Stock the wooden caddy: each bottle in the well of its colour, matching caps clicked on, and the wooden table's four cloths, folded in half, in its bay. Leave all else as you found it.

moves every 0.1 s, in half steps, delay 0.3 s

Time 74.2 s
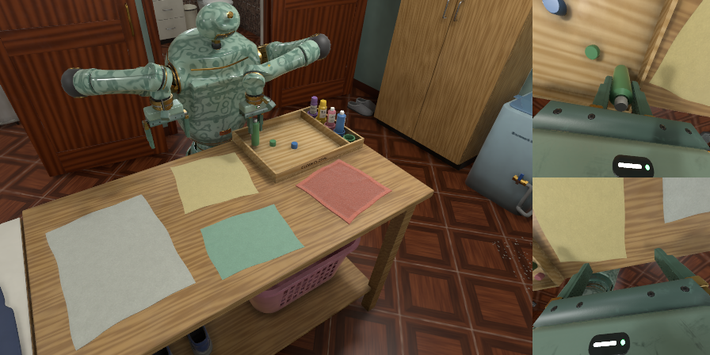C540 R421655485500600500415500447110e352612504 L490676536500600500415500447032e550607574

L550492495
L555492494
L559494495e531520526
L563494494e530520528
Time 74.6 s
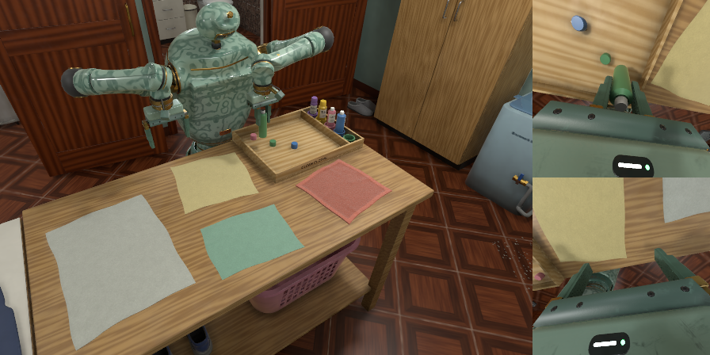C540 R421655485500600500415500447110e352613504 L498668535500600500415500447032e554603581

L567494493
L570494492
L569494494
L573494495
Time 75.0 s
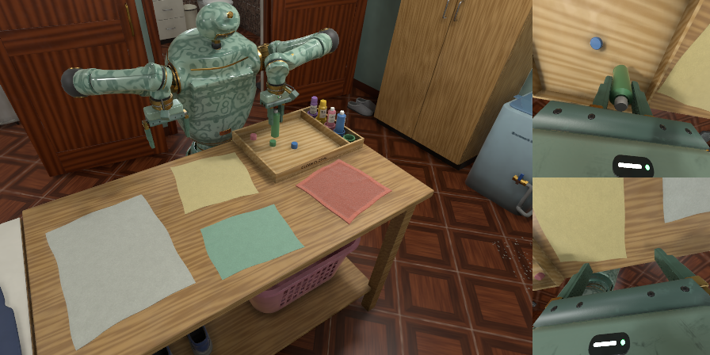C540 R421655485500600500415500447110e352613504 L511667534500600500415500447032e560607587

L577496495
L577496495
L577496497
L574496499
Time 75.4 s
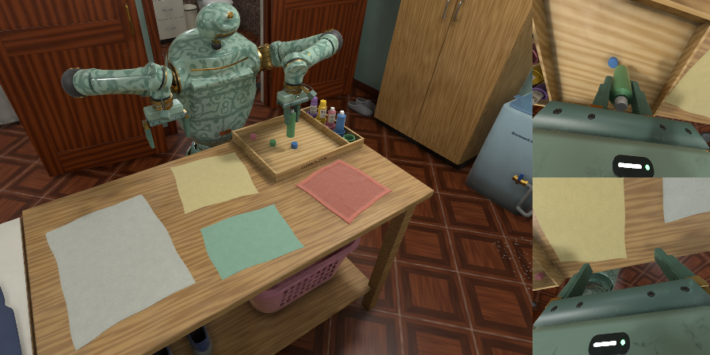C540 R421655485500600500415500447110e352613504 L526666532500600500415500447032e565610593

L573498503
L575498505
L572496507
L570496510
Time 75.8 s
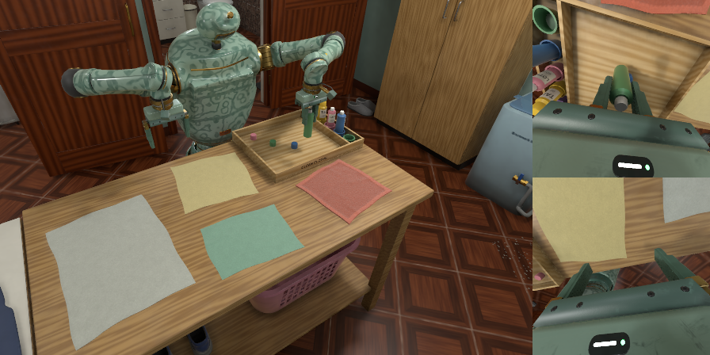C540 R421655485500600500415500447110e352613504 L543665531500600500415500447032e569613598

L565498513
L562500517
L563502521
L566506526
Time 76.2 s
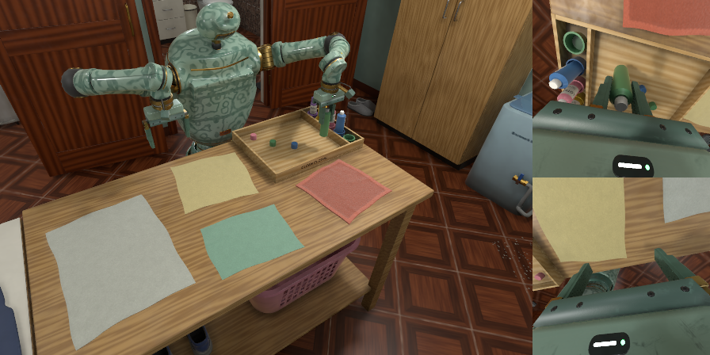C540 R421655485500600500415500447110e352613504 L558665532500600500415500447032e571616603

L567512528
L565516530
L556514525
L541510520
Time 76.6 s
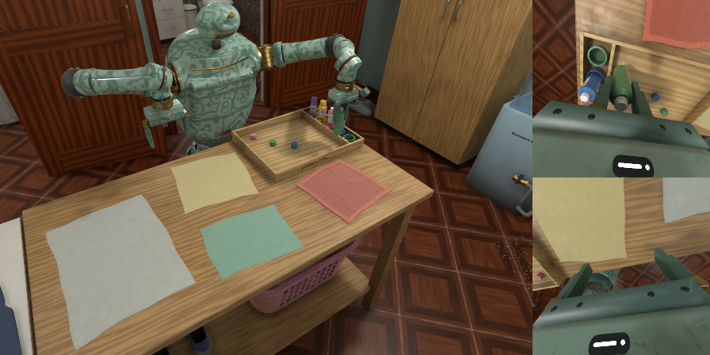C540 R421655485500600500415500447110e352613504 L572666536500600500415500447032e574619608

L522506511
hold
L500498502
hold
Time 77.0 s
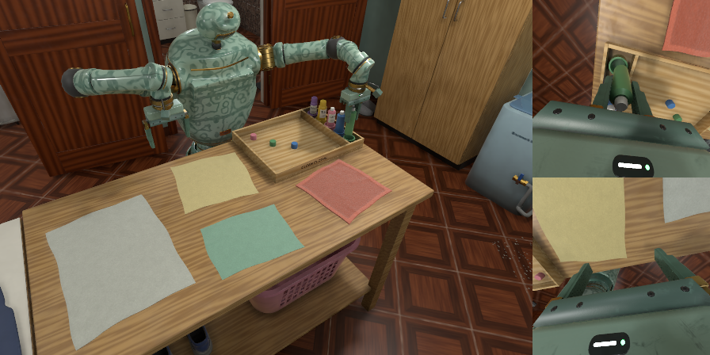C540 R421655485500600500415500447110e352613504 L584669541500600500415500447032e575622613

hold
hold
L498498500
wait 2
L498498501
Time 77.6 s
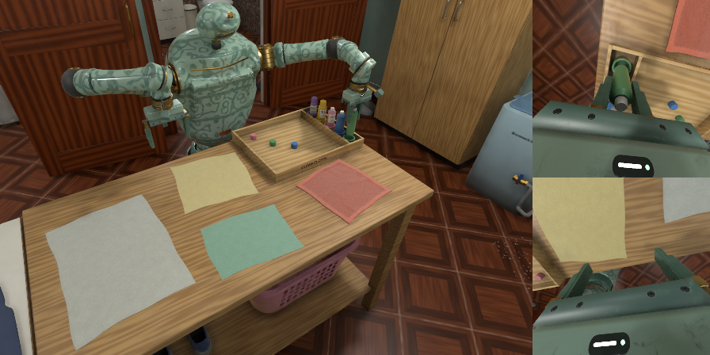C540 R421655485500600500415500447110e352613503 L585670542500600500415500447032e576623614

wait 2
L500502500
L500508500
L500514500
L498518501
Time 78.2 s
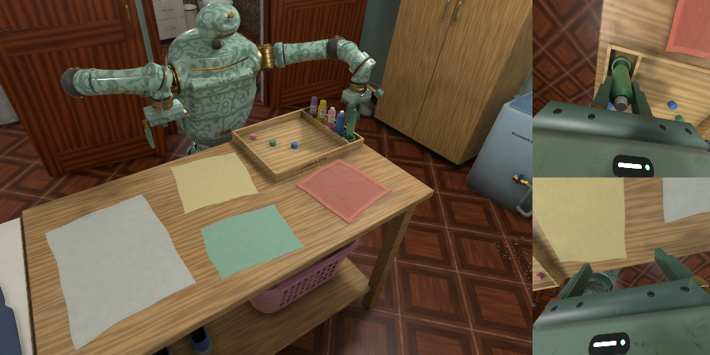C540 R421655485500600500415500447110e352613503 L585670542500600500415500447032e576623614

L498520501
L500520500
L500522500
L500522502
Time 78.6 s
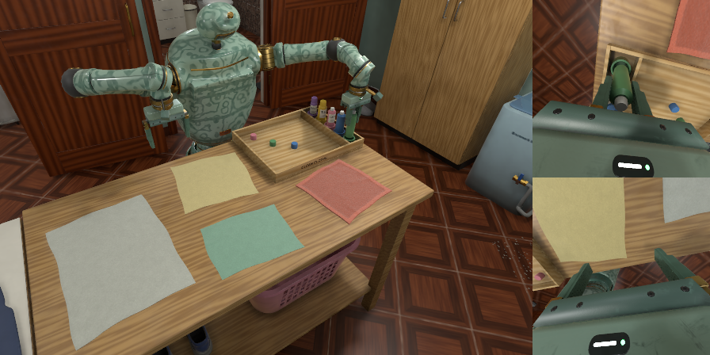C540 R421655485500600500415500447110e352613503 L585673542500600500415500447032e576624614

L500520502
L500516500
L500514500
L498508500
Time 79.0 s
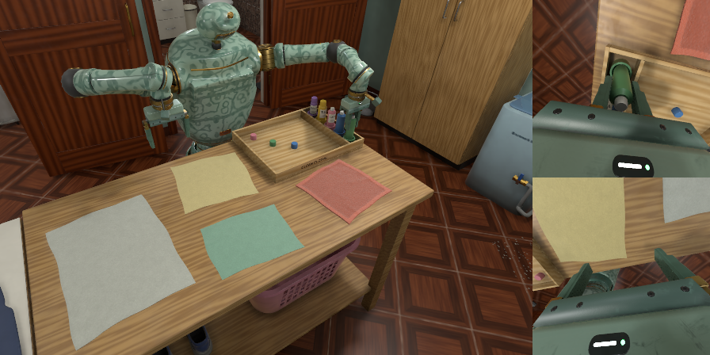C540 R421655485500600500415500447110e352613504 L585678542500600500415500447032e576626614

L498504501
L500500502
hold
hold
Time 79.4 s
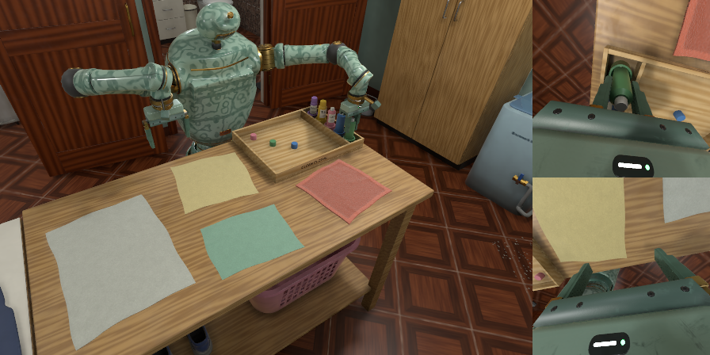C540 R421655485500600500415500447110e352613504 L585681542500600500415500447032e577628614

L500498502500500500520
hold
hold
hold
hold
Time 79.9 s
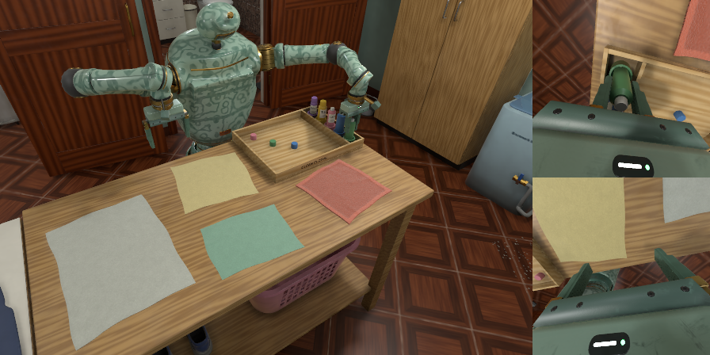C540 R421655485500600500415500447110e352613504 L585681542500600500415500447032e577628614

hold
hold
L498480500
L498458500
L498440500
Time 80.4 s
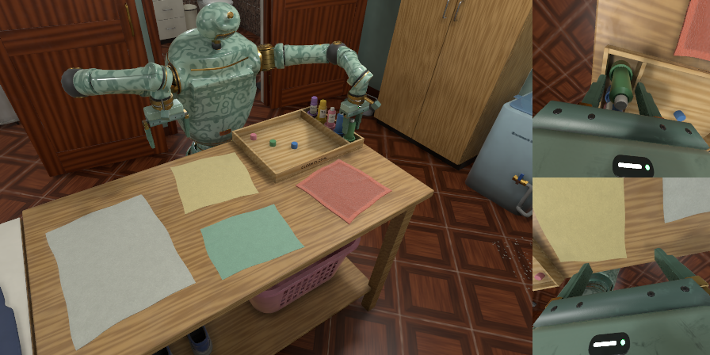C540 R421655485500600500415500447110e352613503 L585681542500600500415500447052e577628614

L498436501
L498442501
L496456501
L486476499
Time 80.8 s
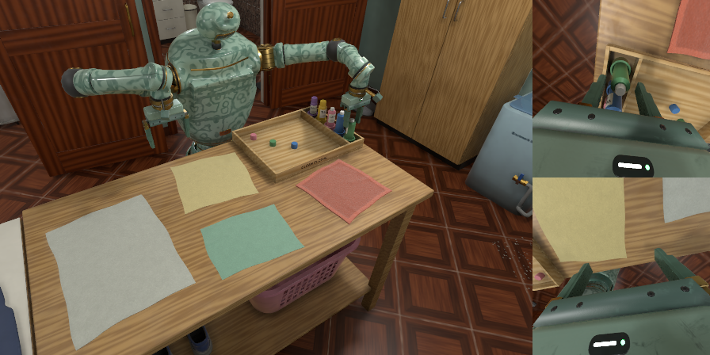C540 R421655485500600500415500447110e352613503 L585672542500600500415500447052e576625613

L474490498
L456496496
L442496495
L430498494
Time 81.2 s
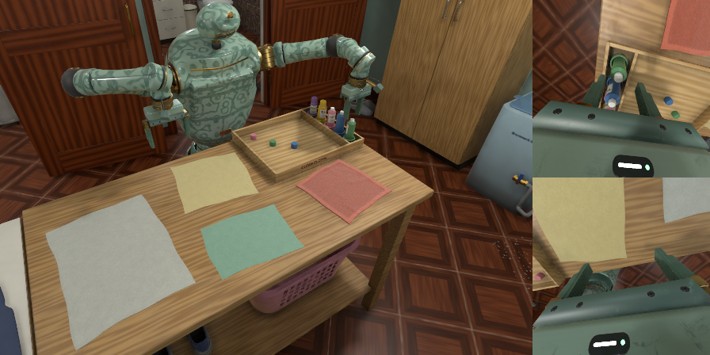C540 R421655485500600500415500447110e352613503 L582664541500600500415500447052e575620613

L424498492
L426498493
L432498492
L438504494
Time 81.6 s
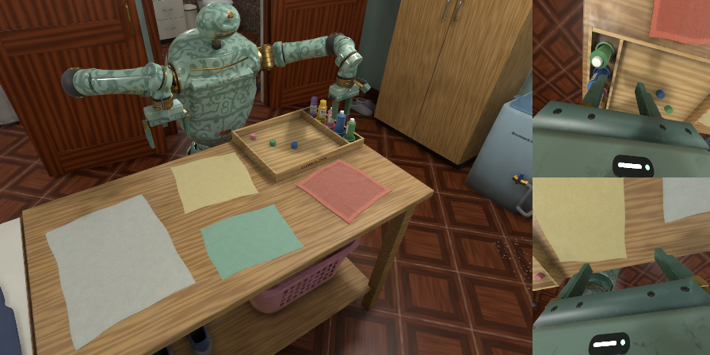C540 R421655485500600500415500447110e352613503 L570664540500600500415500447052e574618612

L440512494
L442524495
L442532495500500500497
L444540493
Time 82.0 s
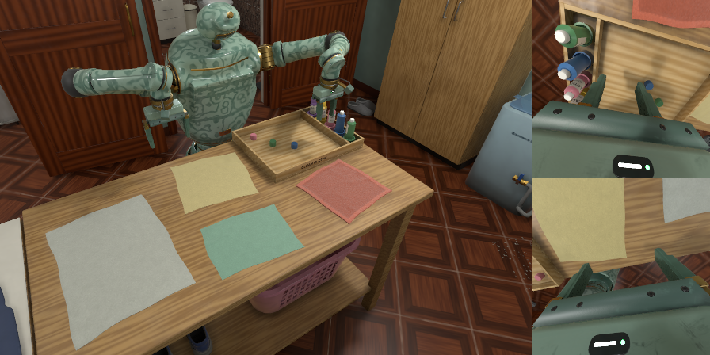C540 R421655485500600500415500447110e352613503 L555665538500600500415500447052e573616609

L444546493
L446550494
L448550496
L456544496
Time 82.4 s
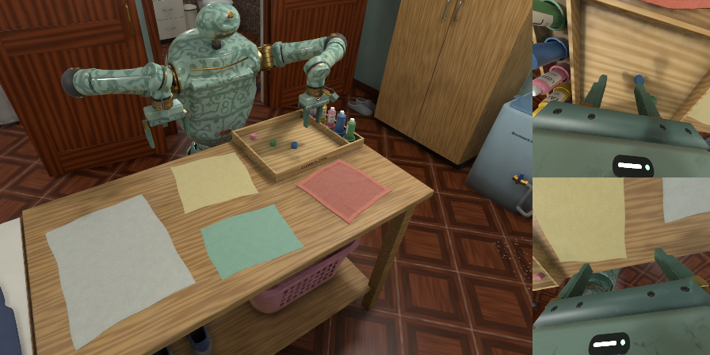C540 R421655485500600500415500447110e352613503 L543672537501600500415501447049e572617604

L460540497500500502497
L468534497
L476524498
L488512499
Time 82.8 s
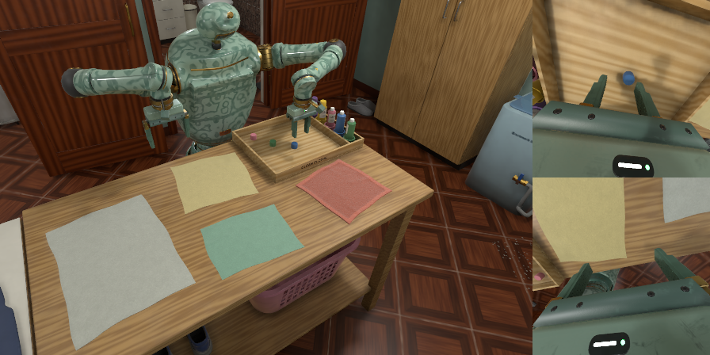C540 R421655485500600500415500447110e352613503 L533683536500600500415501447049e571620597

L496502501
hold
hold
hold
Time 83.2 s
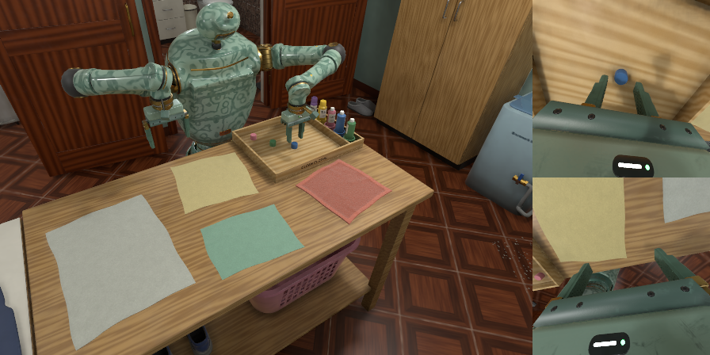C540 R421655485500600500415500447110e352613503 L528687535500600500415500447046e570623594

hold
L500510500
L500520500
L500528500
L500532500
L500530500
L500524502
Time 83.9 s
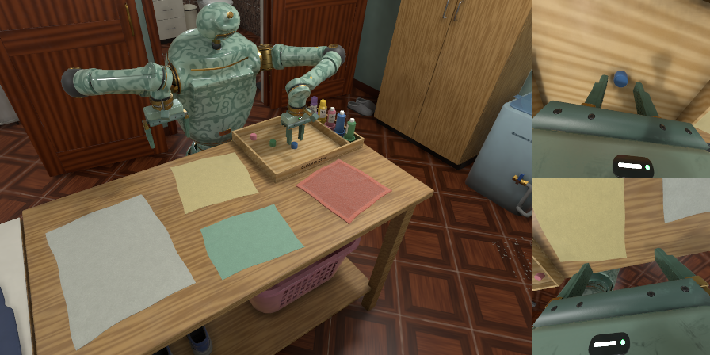C540 R421655485500600500415500447110e352613504 L529690535500600500415500447046e570624594

hold
hold
L500498500
hold
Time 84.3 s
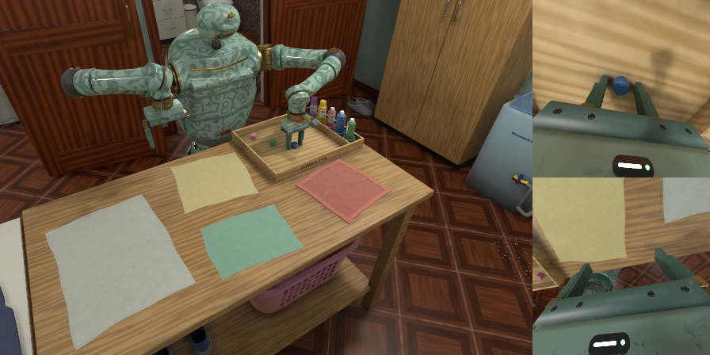C540 R421655485500600500415500447110e352613504 L529696535500600501415500447046e570628593

L500500500500500500460
L500500502500500500460
L500498502500500500471
hold
hold
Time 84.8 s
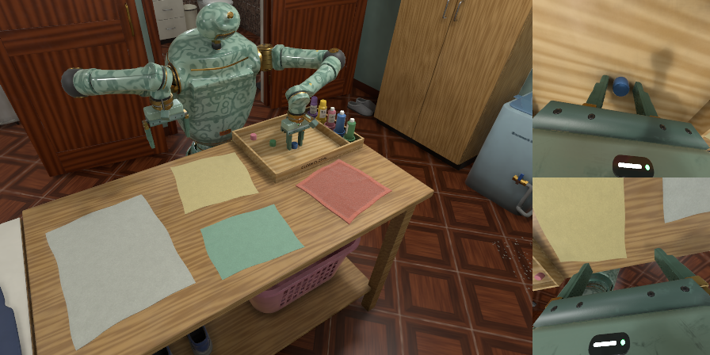C540 R421655485500600500415500447110e352613504 L529696535500600500415500447029e570628593

hold
L503486503
L507470504
L511456505
L513448507
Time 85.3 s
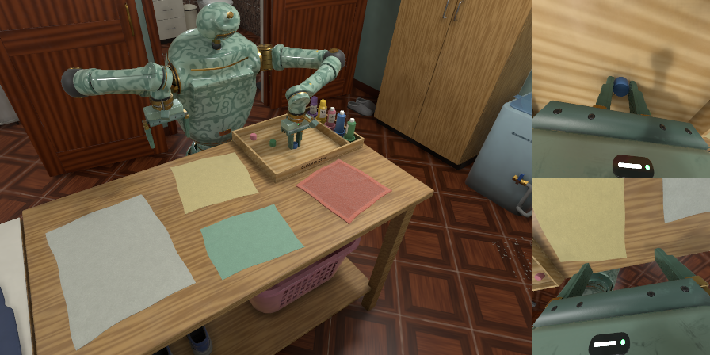C540 R421655485500600500415500447110e352613503 L529696535500600501415500447026e570628593

L515442508
L517440508
L521444509
L522450509
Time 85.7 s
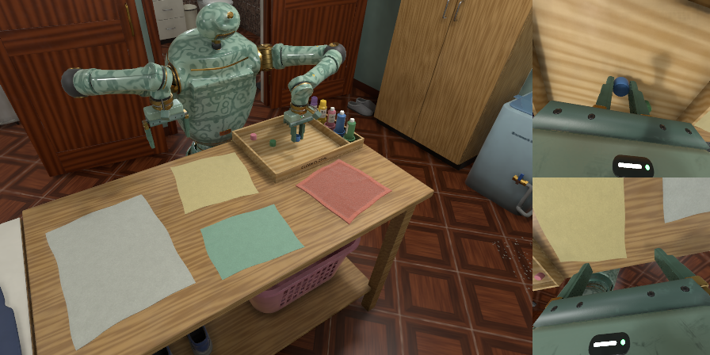C540 R421655485500600500415500447110e352613504 L531686536500600500415500447026e571624596

L528456511
L532460514
L540462515
L547462517
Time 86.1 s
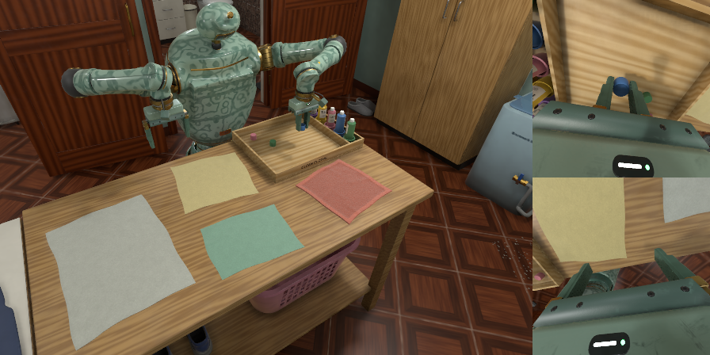C540 R421655485500600500415500447110e352613504 L536675538500600500415500447026e571617600

L555464521
L558466524
L560470524
L560476526
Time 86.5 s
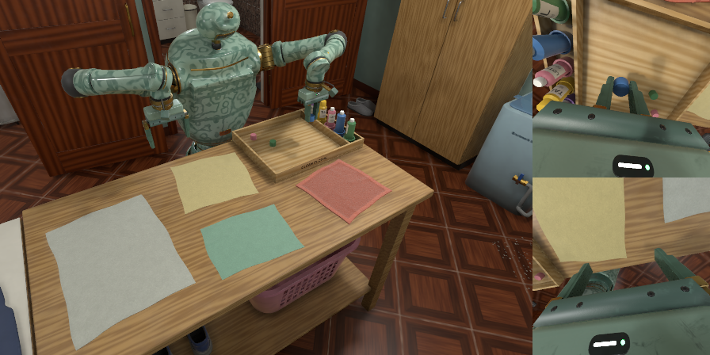C540 R421655485500600500415500447110e352613504 L545667541499600500415500447026e572615607

L560482526
L562490527
L563500529
L564508532
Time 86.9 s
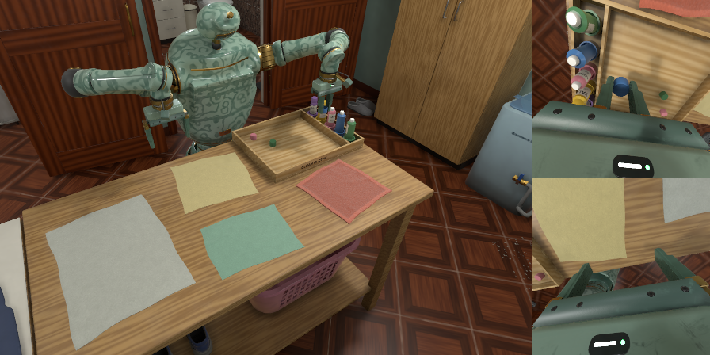C540 R421655485500600500415500447110e352613504 L558661546499600500415500447026e574614615

L561512529
L550512524
L527506515
hold
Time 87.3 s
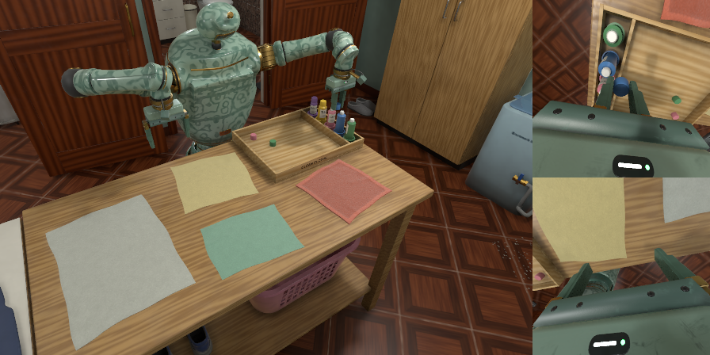C540 R421655485500600500415500447110e352613504 L572662552499600500415499447026e575617623

hold
hold
L500502500
L500504500
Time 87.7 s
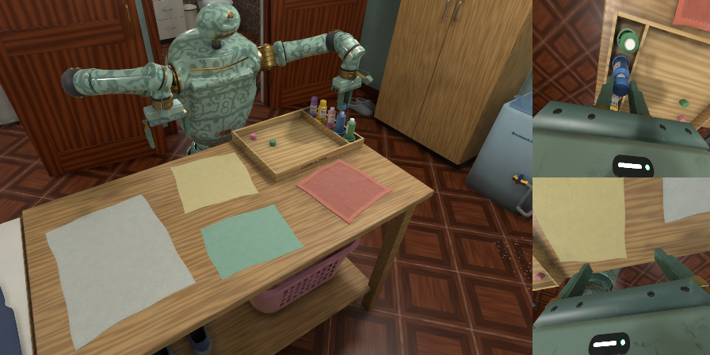C540 R421655485500600500415500447110e352613504 L577663555500600500415500447026e576619626

L500506500
L502506500
L502506500
L500506502
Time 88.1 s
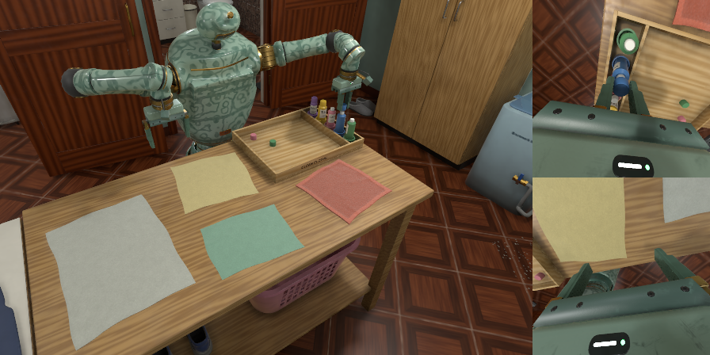C540 R421655485500600500415500447110e352613503 L577664554500600500415500447026e576620626

L500506502
L500506500
L500508500
L498510501
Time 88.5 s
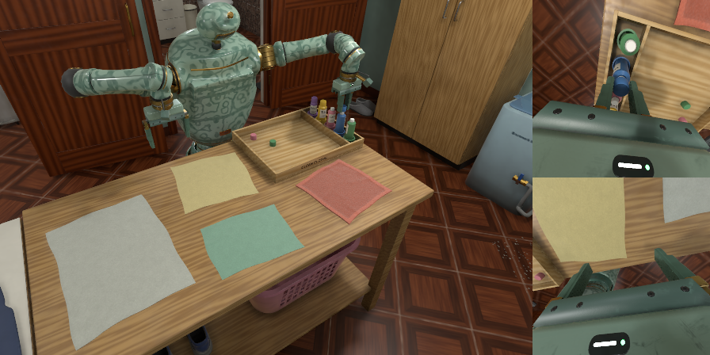C540 R421655485500600500415500447110e352613503 L577665555500600500415500447026e576620626

L500508502
L500508500
L500508500
L500506502
